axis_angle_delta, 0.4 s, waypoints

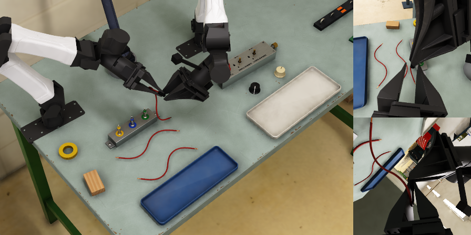R 274 -36 1015, 87 37 -32, -13 80 58, 9. L 283 -21 1005, -15 -76 -63, -95 29 -12, 26. Camera 1211 -667 2318, -50 37 -78, 59 80 0

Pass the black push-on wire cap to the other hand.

right position: -0.1 0.0 -0.1; rotation: -0.30 0.91 0.30 0.3; gripper: 0.0
left position: 0.2 0.6 0.2; rotation: 0.95 -0.14 -0.27 0.4
